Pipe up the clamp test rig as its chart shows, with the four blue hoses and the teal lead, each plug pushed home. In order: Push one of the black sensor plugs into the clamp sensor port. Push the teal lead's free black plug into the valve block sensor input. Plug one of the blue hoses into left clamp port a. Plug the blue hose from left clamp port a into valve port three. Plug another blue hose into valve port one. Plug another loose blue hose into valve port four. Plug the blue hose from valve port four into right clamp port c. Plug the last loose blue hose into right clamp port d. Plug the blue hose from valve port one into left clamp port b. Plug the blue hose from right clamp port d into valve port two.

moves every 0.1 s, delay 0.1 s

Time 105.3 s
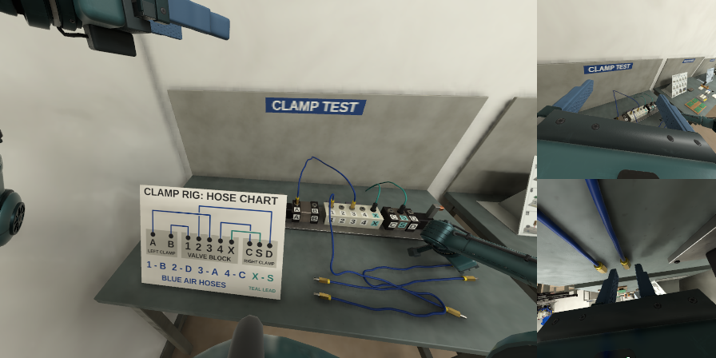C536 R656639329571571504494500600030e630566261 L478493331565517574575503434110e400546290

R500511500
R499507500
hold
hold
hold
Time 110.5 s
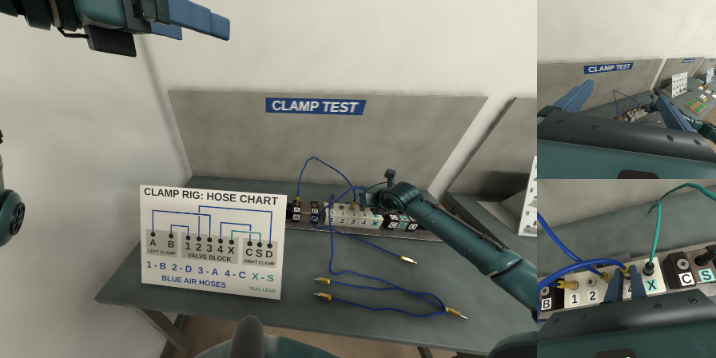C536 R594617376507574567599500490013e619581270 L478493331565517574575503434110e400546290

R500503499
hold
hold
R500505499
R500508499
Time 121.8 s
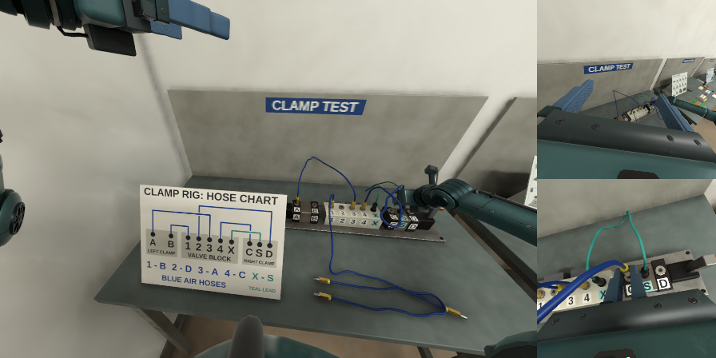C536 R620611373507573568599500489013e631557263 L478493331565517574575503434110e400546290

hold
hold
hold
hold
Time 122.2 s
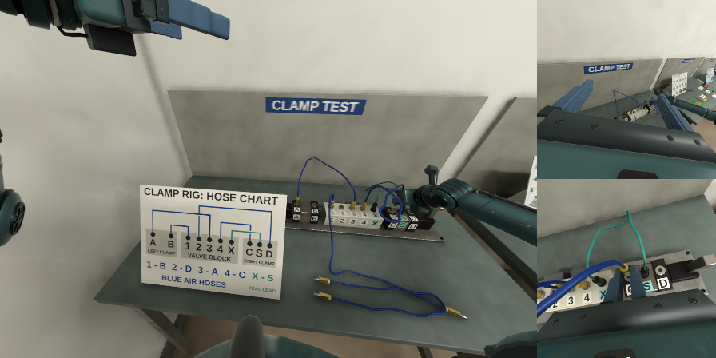C536 R620611373507573568599500489013e631557263 L478493331565517574575503434110e400546290

R500503500
R499507500
R498512500
R499513501
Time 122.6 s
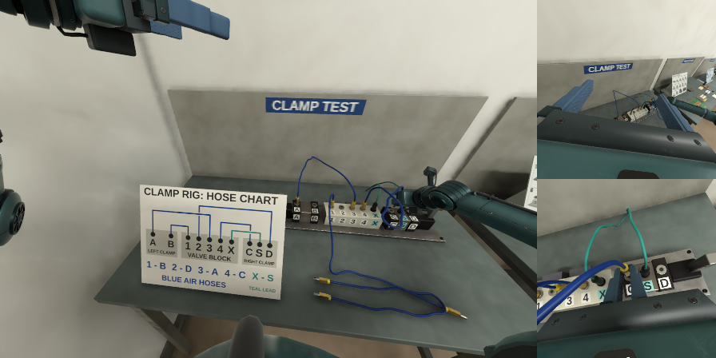C536 R620613373507573568599500489013e631557264 L478493331565517574575503434110e400546290

R500511500
R500509500
R499508500
R499507500
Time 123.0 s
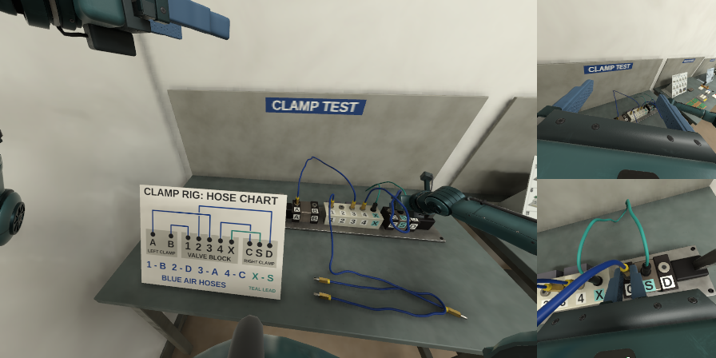C536 R620617373507573568599500489013e631559264 L478493331565517574575503434110e400546290

R500504500
hold
hold
R500505500
R500508500
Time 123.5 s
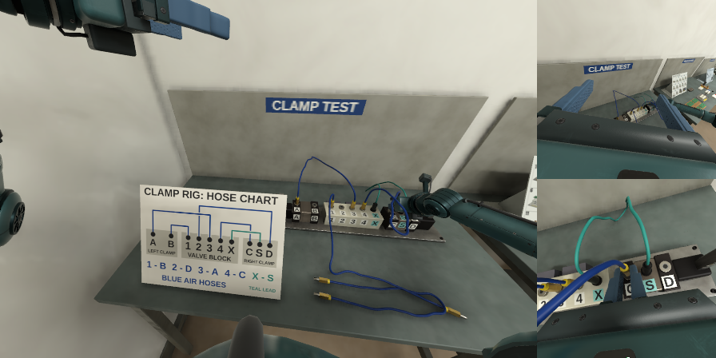C536 R620618374508572569599500489013e630560265 L478493331565517574575503434110e400546290

R500512500
R500515500
R500515500
R500517500
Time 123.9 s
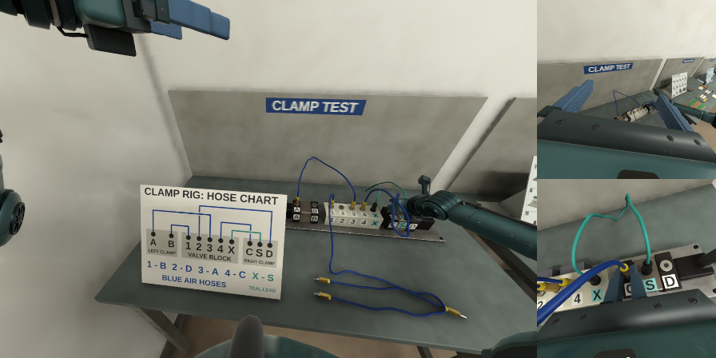C536 R620620374508572569599500489013e630561265 L478493331565517574575503434110e400546291

R500517500499500500500
R500516500500500500500
R500513499501500500500
R499512499501499500500
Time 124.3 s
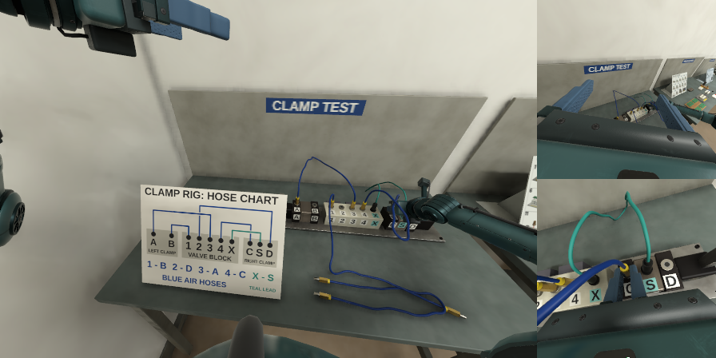C536 R620621374508570571599500488013e630562265 L478493331565517574575503434110e400546291

R500507500498500500500
R500502500495500501500
R500499500494500501500
R500497500496500500500
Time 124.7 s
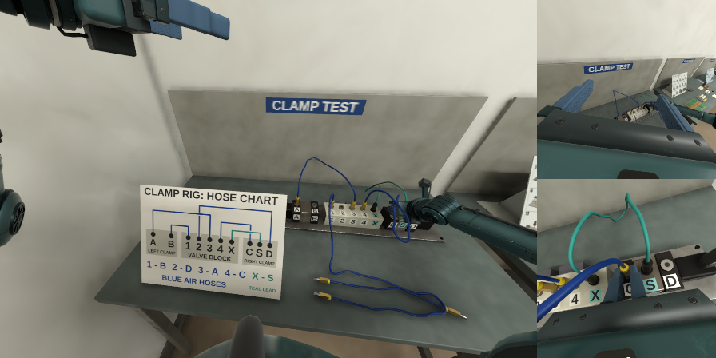C536 R620621373508570571599501489013e630561264 L478493331565517574575503434110e400546290

R499496500
R499496500499500500500
hold
hold
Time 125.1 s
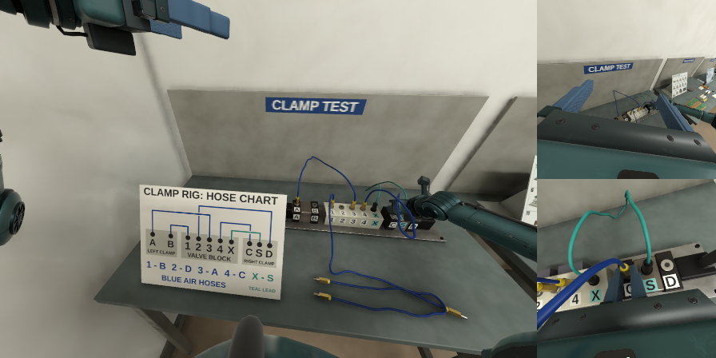C536 R619621373507573568599500489013e630561264 L478493331565518574575503434110e400545290

hold
hold
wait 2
R500498500500500500511
R500500500
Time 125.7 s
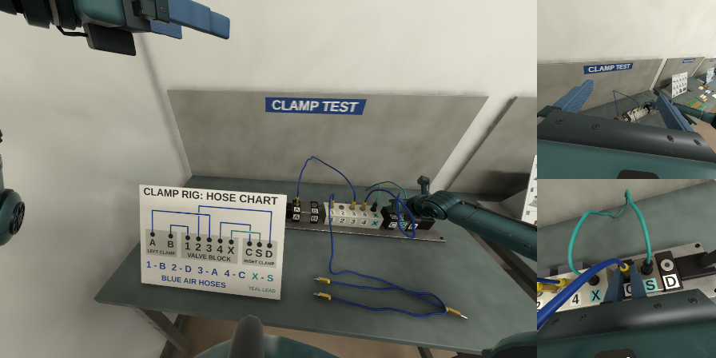C536 R619621373507573568599500489013e630561265 L478493331565518574575503434110e400545290

hold
hold
R500500497500500500500
R500495493
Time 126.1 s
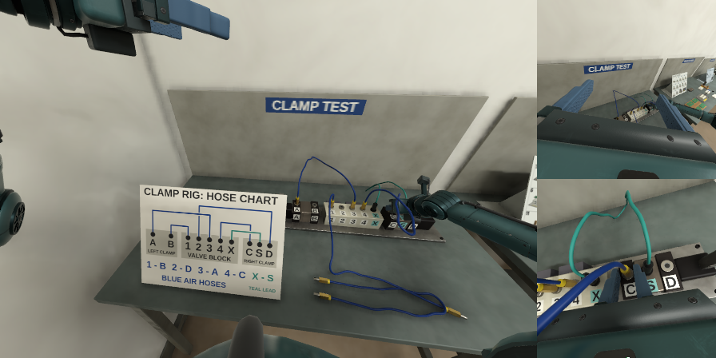C536 R619621374507573568599501489024e630561265 L478493331565517574575503434110e400546290

R499486487
R499479482
R498472476500501502500
R499470471500503506500
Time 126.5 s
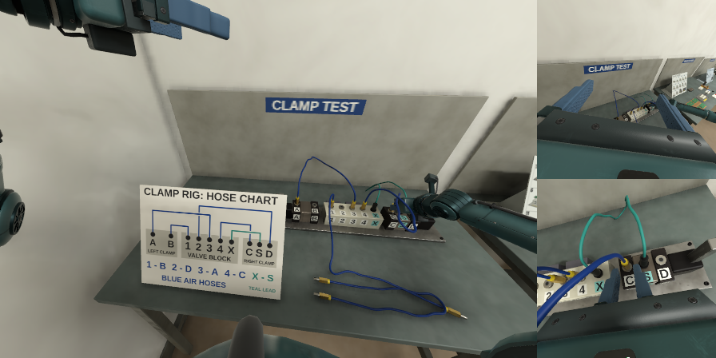C536 R619614368507572568599501489024e632556261 L478493331565517574575503434110e400546290

R500476463501506513500
R501484455501508520500
R502495453499509523500
R502502455498509523500
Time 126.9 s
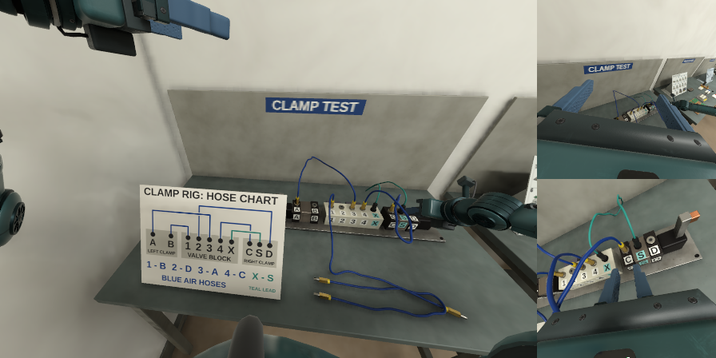C536 R619605351498573569596521480024e637540248 L478493331565517574575503433110e400546290

R501506458498509523500e497469475
R502505461497509521500e497481475
R503504464496509520500e498494471
R501505465495508519500e498503470
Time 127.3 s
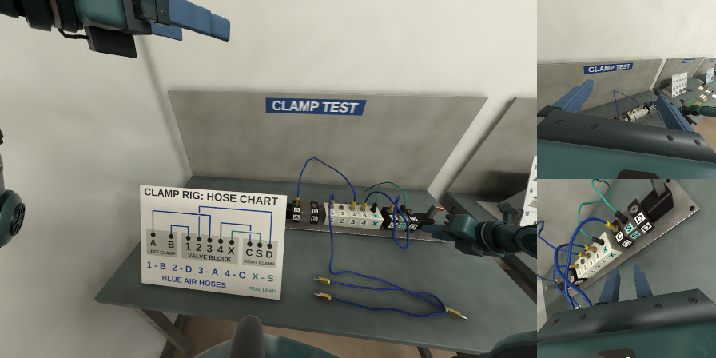C536 R620607334484573567582548467024e636526237 L478494331565517574575503433110e400546290

R495506465494508520500e498509469
R485508461490511525500e497507470
R472510461487513530500e496503478
R458512469484514530500e498499493
